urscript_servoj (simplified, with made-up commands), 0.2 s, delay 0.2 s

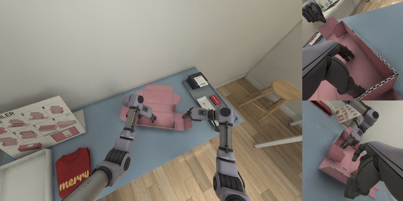R joints 21 15 85 70 -93 -79, 528 -197 85, 14 32 -94, 4 94 33, 28, tips 15 18 107, 24 77 109, 5 44 74, -11 40 66, -27 37 60. L joints 27 -11 72 27 -99 -84, 510 82 18, -4 2 -100, 7 100 1, 84, tips 15 2 124, 25 -96 125, 5 -97 125, -11 -40 66, -27 -38 59. Torso joints 578. Base. Camera 227 9 795, 49 7 -87, 14 -99 0
right: servoj([0.3750, 0.2573, 1.4881, 1.2225, -1.6175, -1.3857])
right: rq_move(182)
right: set_thumb([0.015, 0.018, 0.107])
right: set_index([0.024, 0.077, 0.109])
right: set_middle([0.005, 0.044, 0.074])
right: set_ring([-0.011, 0.040, 0.066])
right: set_little([-0.027, 0.037, 0.060])
left: servoj([0.4671, -0.1950, 1.2486, 0.4673, -1.7280, -1.4636])
left: rq_move(33)
left: set_thumb([0.015, 0.002, 0.124])
left: set_index([0.025, -0.096, 0.125])
left: set_middle([0.005, -0.097, 0.125])
left: set_ring([-0.011, -0.040, 0.066])
left: set_little([-0.027, -0.038, 0.059])
set_torso([0.578])
set_base([0.000, 0.000, 0.0000])

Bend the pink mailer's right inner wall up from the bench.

right: servoj([0.2800, 0.1367, 1.7370, 1.0877, -1.5569, -1.2291])
right: set_thumb([0.017, 0.018, 0.107])
right: set_ring([-0.011, 0.040, 0.065])
right: set_little([-0.027, 0.038, 0.059])
left: servoj([0.4587, -0.2146, 1.2093, 0.4013, -1.7164, -1.4688])
left: rq_move(15)
left: set_thumb([0.015, 0.003, 0.124])
left: set_middle([0.005, -0.110, 0.127])
left: set_little([-0.027, -0.038, 0.060])
set_torso([0.577])
set_base([0.000, 0.000, -0.0005])
